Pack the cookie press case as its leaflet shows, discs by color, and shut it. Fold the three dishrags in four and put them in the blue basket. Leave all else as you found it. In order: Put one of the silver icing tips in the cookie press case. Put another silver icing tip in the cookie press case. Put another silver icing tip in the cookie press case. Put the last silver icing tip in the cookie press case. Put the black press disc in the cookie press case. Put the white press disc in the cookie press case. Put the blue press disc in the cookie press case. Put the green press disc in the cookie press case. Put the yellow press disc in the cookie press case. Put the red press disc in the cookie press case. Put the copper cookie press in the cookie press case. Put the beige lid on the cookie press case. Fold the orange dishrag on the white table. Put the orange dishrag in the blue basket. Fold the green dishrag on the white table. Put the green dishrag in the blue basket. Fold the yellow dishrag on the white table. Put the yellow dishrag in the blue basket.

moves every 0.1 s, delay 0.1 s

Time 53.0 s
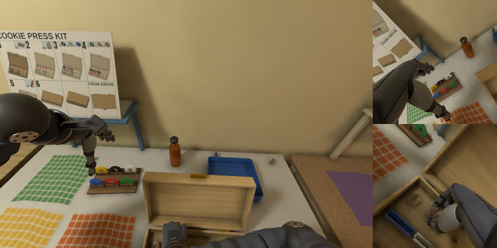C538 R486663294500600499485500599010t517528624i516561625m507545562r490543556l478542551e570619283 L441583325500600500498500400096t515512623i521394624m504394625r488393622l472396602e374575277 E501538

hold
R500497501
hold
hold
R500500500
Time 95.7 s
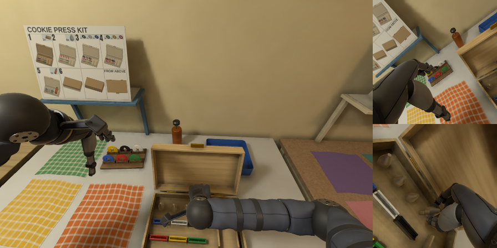C538 R512655324526596505481500598009t516530624i516562625m506545562r490543556l478541551e585605292 L441583325500600500498500400096t515512623i521394624m504394625r488393622l472396602e374575277 E501538

hold
hold
R500501500
R501503501500500501500
R501505501
R501505500
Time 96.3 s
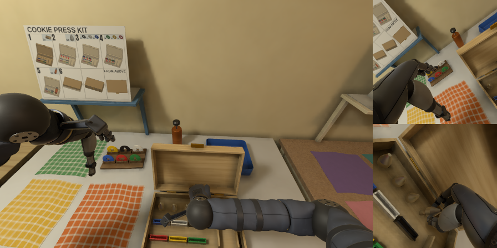C538 R512656325525597505481500598009t515530624i516562625m506545562r490543556l478541551e586606291 L441583325500600500498500400096t515512623i521394624m504394625r488393622l472396602e374575277 E501538

R500505500
R500505500
R500506500
R500506501
R500505501
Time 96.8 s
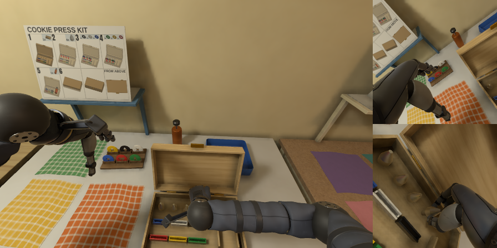C538 R512660325525597505481500598009t515530624i516562625m506545562r490543556l478541551e585607290 L441583325500600500498500400096t515512623i521394624m504394625r488393622l472396602e374575277 E501538

R500505500
R500506499
R500506500
R501505500
R501505500
